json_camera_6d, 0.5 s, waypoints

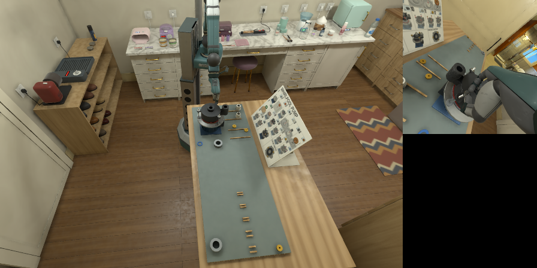R 90 -215 1249, 0 62 78, 3 78 -62, 4, tips 18 33 106, 18 60 108, 7 43 68. Base. Camera 1921, 0 -63 -78
{"arm": {"position": [0.090, -0.215, 1.249], "rotation": [1.000, -0.025, 0.014, 0.028, 0.781, -0.623], "gripper": 0.004, "thumb": [0.018, 0.033, 0.106], "index": [0.018, 0.060, 0.108], "middle": [0.007, 0.043, 0.068]}, "base": [0.000, 0.000, 0.000]}

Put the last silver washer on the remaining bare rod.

{"arm": {"position": [0.094, -0.215, 1.253], "rotation": [0.999, -0.032, 0.019, 0.037, 0.780, -0.624], "gripper": 0.001, "thumb": [0.017, 0.034, 0.105], "index": [0.018, 0.056, 0.107], "middle": [0.007, 0.044, 0.068]}, "base": [0.000, 0.000, 0.000]}
